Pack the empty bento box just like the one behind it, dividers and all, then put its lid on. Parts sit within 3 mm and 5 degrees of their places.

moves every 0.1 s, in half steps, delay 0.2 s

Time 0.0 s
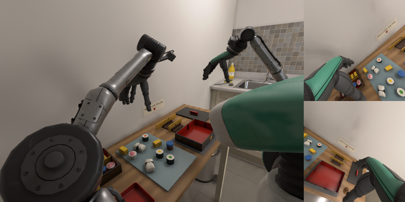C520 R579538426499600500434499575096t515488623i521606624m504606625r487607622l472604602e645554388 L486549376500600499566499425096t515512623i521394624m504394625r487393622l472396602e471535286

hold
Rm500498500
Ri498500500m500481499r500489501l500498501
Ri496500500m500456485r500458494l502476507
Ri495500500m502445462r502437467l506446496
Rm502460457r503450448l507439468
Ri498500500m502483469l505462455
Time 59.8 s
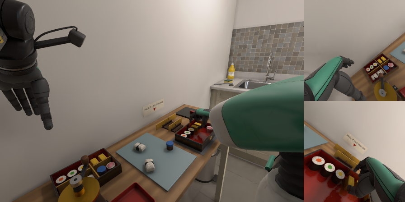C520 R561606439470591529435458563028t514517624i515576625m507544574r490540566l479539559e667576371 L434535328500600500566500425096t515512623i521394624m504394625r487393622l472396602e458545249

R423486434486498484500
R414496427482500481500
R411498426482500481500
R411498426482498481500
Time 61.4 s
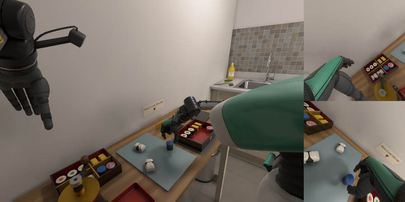C520 R518605400500600499426501568028t515517624i515576625m507544574r490540566l479539559e619571402 L434535328500600500566500425096t515512623i521394624m504394625r487393622l472396602e458545249

R501526497
R501532497
R502526499
hold
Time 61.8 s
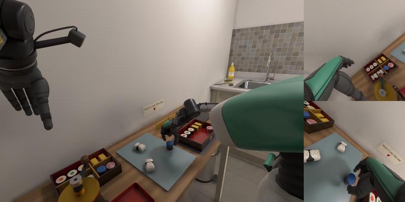C520 R518607400500600500426501568028t515517624i515576625m507544574r490540566l479539559e619572402 L434535328500600500566500425096t515512623i521394624m504394625r487393622l472396602e458545249

R502504499
hold
hold
R500500500t500503500i500497500
Rt500505500i500495500
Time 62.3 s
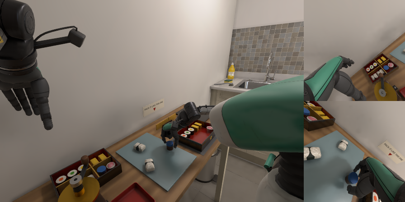C520 R518610400500600500426500568028t515517624i515576625m507544574r490540566l479539559e619573402 L434535328500600500566500425096t515512623i521394624m504394625r487393622l472396602e458545249

Ri500495500
Rt500504500i500495500
Rt500504500i500496500
hold
Rt501501500
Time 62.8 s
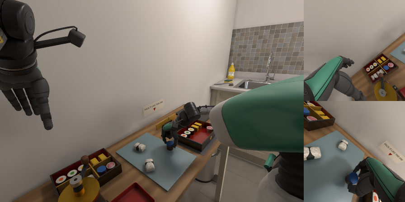C520 R518611400500600500426500568021t515521624i515571625m507544574r490540566l479539559e619573402 L434535328500600500566500425096t515512623i521394624m504394625r487393622l472396602e458545249

Rt501503499i501495499m500500498r500501498l500500499
R500494500t501504499i501494499m500500497r500500497l500500498
R503468503t500504499m500500497r500500497l501500497
R511440507m500500497r500500497
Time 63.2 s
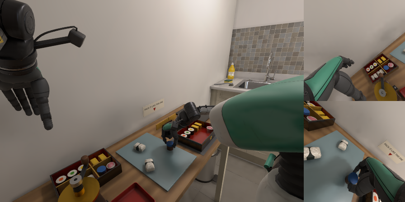C520 R518611400500600500426500568020t515522624i515570625m507544573r490540565l478539559e619573402 L434535328500600500566500425096t515512623i521394624m504394625r487393622l472396602e458545249

R535428519503500501500i500496499m500500497r500501498l500501498e535474491
R563436533
R587458545
R598482552
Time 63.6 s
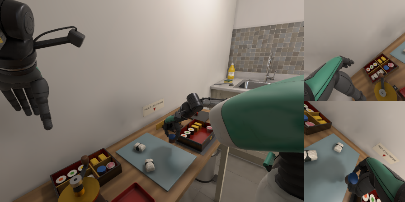C520 R523600403500600501426499568020t515522624i515569625m507544569r490541562l479540556e622570401 L433536328500600500566500425096t515512623i521394624m504394625r487393622l472396602e458545249

R600498553
R600500553
R600498553
R602498552
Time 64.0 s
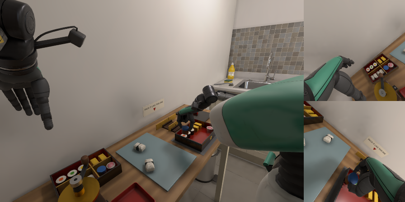C520 R542596413500600501426499568020t515522624i515569625m507544569r490541561l478540555e640571395 L434535328500600500566500425096t515512623i521394624m504394625r487393622l472396602e458545249

R602500552
R598502552
R582508545499502498500
R564512534
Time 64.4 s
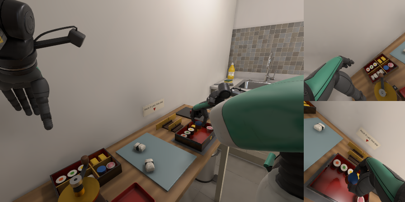C520 R563596424500600501426499568020t515522624i515569625m507544569r490541561l478540555e656573384 L434535328500600500566500425096t515512623i521394624m504394625r487393622l472396602e458545249

R537508519
hold
R500500500
hold
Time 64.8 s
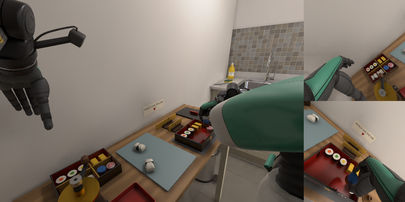C520 R574598430500600500427500568020t515522624i515569625m507544569r490541561l478540555e663574376 L434535328500600500566500425096t515512623i521394624m504394625r487393622l472396602e458545249

R497504499
R497528499
R497554497e508508493
R499562498499502503500e509512490
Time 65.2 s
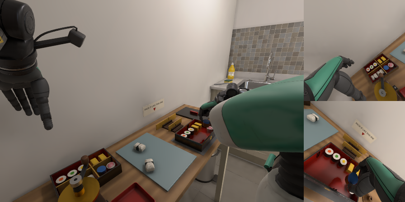C520 R574599430500600501427500568020t515522624i515569625m507544569r490541561l478540555e663574376 L434535328500600500566500425096t515512623i521394624m504394625r487393622l472396602e458545249

R500550500i501497500
R500528500t500501500i500499500
R499512498t500499500i500501500
Rt500498500
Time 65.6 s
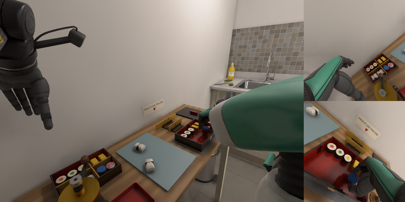C520 R573609430499600500427500569020t515522624i515569625m507544569r490541561l478540555e665576374 L434535328500600500566500425096t515512623i521394624m504394625r487393622l472396602e458545249

Rt500498500i500502500
hold
Ri500503500m500500501r500500501l500500501
Rm500500503r500500502l500500502
Rm500500504
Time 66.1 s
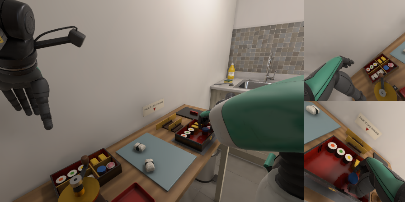C520 R573611429499600500427500569023t515520624i515572625m507544569r490541562l478540555e665576374 L434535328500600500566500425096t515512623i521394624m504394625r487393622l472396602e458545249

Rm499500504r500500502l500500502
Rr500500502
R500498500499500498500
R497498499495500493500m500500501r500500502l501500501
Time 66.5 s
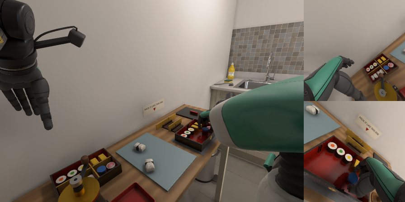C520 R573611429499600500427500569024t515520624i515574625m506544573r490541564l478540558e665576374 L434535328500600500566500425096t515512623i521394624m504394625r487393622l472396602e458545249

R495496498489500487500r500499501
R493494498486500484500l501499501
R495494498486500484500
R497492497482500479500
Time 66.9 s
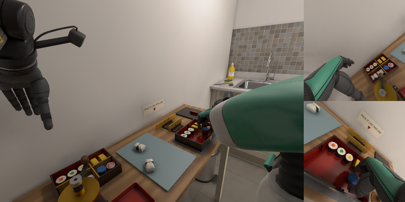C520 R573610429505600495428507569024t515519624i515574625m506543574r490540566l479540559e663575377 L434535328500600500566500425096t515512623i521394624m504394625r487393622l472396602e458545249

R499492496475500473500
R499492498472500470500
R500492500473500472500
R500494500482498481500
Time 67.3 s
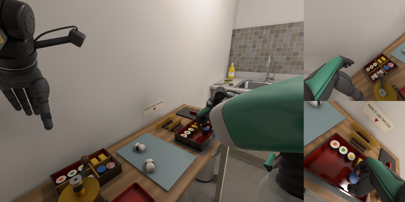C520 R573609428521596480431529566024t515519624i515574625m506543574r490540566l479539559e655574385 L434535328500600500566500425096t515512623i521394624m504394625r487393622l472396602e458545249

hold
R502498499
hold
hold
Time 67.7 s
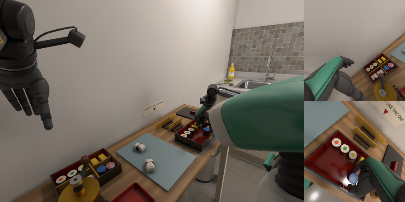C520 R573608428531590471434543562024t515519624i515574625m506543574r490540566l479539559e647573391 L433536328500600500566500425096t515512623i521394624m504394625r487393622l472396602e458545249

hold
R503500497500502500500
R504500494501502502500
R504500494
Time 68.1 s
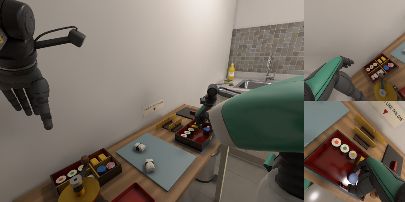C520 R573608428531590471434543562024t515519624i515574625m506543574r490540566l479539559e647573391 L434535328500600500566500425096t515512623i521394624m504394625r487393622l472396602e458545249

hold
hold
hold
R500484500
R497468499t500497500i500503500
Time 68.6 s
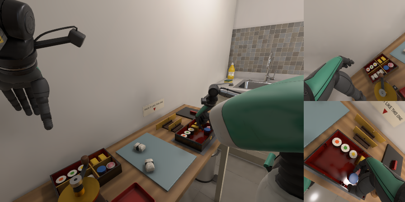C520 R574608427530591471434542563024t515519624i515574625m506543574r490540566l479539559e649574390 L434535328500600500566500425096t515512623i521394624m504394625r487393622l472396602e458545249

R476462494500504500500
R455470487503510501500i500502500
R436482483506520504500
R427492480508530505500
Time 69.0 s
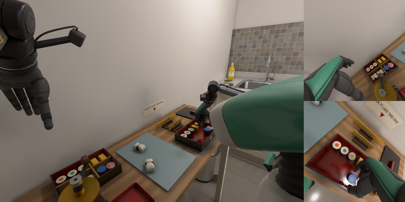C520 R572603426530591471435542563027t515518624i515576625m506544574r490540566l479539559e647573391 L434535328500600500566500425096t515512623i521394624m504394625r487393622l472396602e458545249

R422496477508534505500
R421498475509536507500e452488521
R422500477511536507500
R422500477511536507500
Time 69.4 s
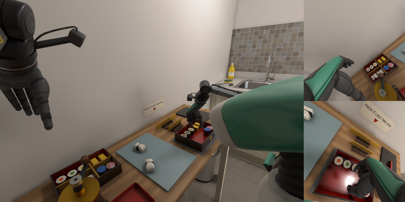C520 R556601422520593470448536578028t515517624i515577625m506544574r490540566l479539559e638572396 L434535328500600500566500425096t515512623i521394624m504394625r487393622l472396602e458545249

R421500475510536505500
R422500477510536505500
R422498477511536502500
R421498475511536502500e415484512
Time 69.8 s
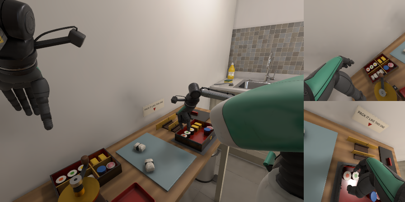C520 R539601417509596473469528591028t515517624i515577625m506544574r490540566l479539559e627570400 L434535328500600500566500425096t515512623i521394624m504394625r487393622l472396602e458544249

R419498476511536502500e413480506
R421500475513536502500
R421498475513536500500e404478492
R420500474513536500500e400466483
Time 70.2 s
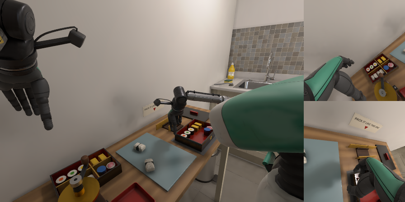C520 R523601413502598479492521598028t515517624i515577625m506544574r490540566l479539559e610567402 L434536328500600500566500425096t515512623i521394624m504394625r487393622l472396602e458545249

R419498476513536500500e401454472
R419500476512536498500e396454461
R420498478512536498500e394468453
R420498478512536498500e391486446
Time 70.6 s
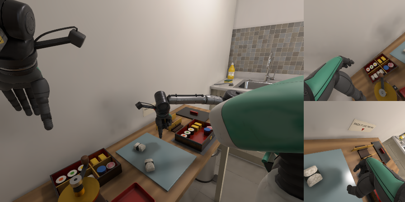C520 R506601408498599488518512598028t515517624i515577625m506544574r490540566l479539559e589560399 L434536328500600500566500425096t515512623i521394624m504394625r487393622l472396602e458545249

R419502476512536498500e392502437
R419504476510534498500
R430512478509530497500
R445518484508522497500
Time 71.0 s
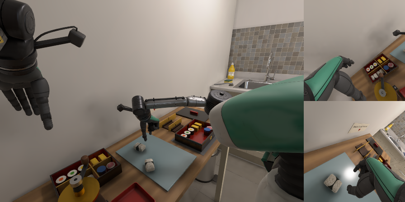C520 R491601405498600495539505592028t515517624i515577625m506544574r490540566l479539559e567556388 L434535328500600500566500425096t515512623i521394624m504394625r487393622l472396602e458545249

R467512491504512499500
R489504498
hold
hold
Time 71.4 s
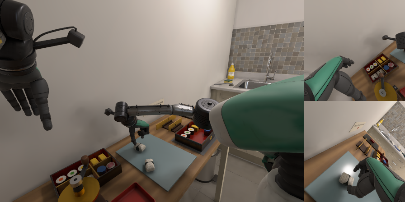C520 R479604401501600499554500584028t515517624i515577625m506544574r490540566l479539559e551560374 L433536328500600500566500425096t515512623i521394624m504394625r487393622l472396602e458545249

hold
hold
R499520498
R499540498503498501500
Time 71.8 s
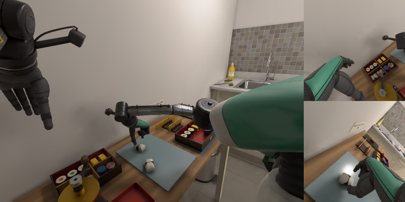C520 R480604401500600499554500584028t515517624i515577625m506544574r490540566l479539559e551560374 L434535328500600500566500425096t515512623i521394624m504394625r487393622l472396602e458544249

R500550500
R500540500
R500524500
R500508500
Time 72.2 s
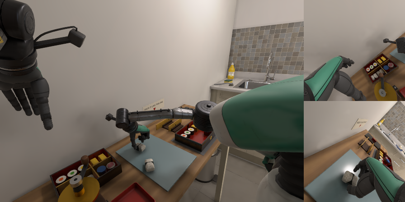C520 R480611401500600500553500585028t515517624i515577625m506544574r490540566l479539559e551563376 L434535328500600500566500425096t515512623i521394624m504394625r487393622l472396602e458545249

hold
hold
Rt500505500i500495500
hold
Rt500505500i500495500
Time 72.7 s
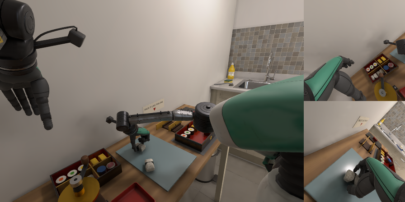C520 R479613401500600501553500585028t515517624i515577625m506544574r490540566l479539559e551565376 L434535328500600500566500425096t515512623i521394624m504394625r487393622l472396602e458545249

Rt500504500i500495500
Rt500503500i500495500
Rt500499500i500499500
Rt500503500i500496499m500500499r500501499l500500499
Rm500500497r500500498l500500498
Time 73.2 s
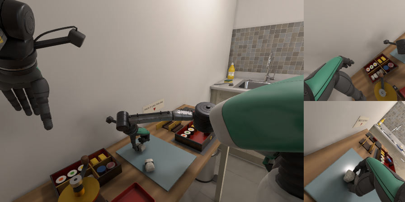C520 R480613401500600500553500585020t515522624i515571626m506544574r490540566l479539559e551565376 L434535328500600500566500425096t515512623i521394624m504394625r487393622l472396602e458545249

R502484499t500505499i500496499r500500497l500500497
R504456501i500496499m500500497r500500497
R516436503500494500500m500500497l500501498e521460511
R534430507500480500500r500501498e546446534
